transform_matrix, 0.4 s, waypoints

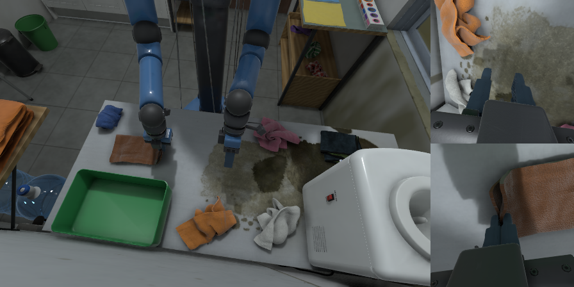R 499 -106 806, 1 -8 -100, 7 -99 8, 5. L 550 168 891, 42 0 -91, -91 -1 -42, 32. Base. Camera 823 145 1540, -45 -5 -89, -14 99 2
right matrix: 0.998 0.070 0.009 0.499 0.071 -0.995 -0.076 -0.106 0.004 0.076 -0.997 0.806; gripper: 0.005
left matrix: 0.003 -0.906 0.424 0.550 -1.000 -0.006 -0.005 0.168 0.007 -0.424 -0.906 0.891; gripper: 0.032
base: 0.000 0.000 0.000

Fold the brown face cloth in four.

right matrix: 0.998 0.070 0.007 0.499 0.070 -0.995 -0.073 -0.107 0.002 0.073 -0.997 0.809; gripper: 0.000
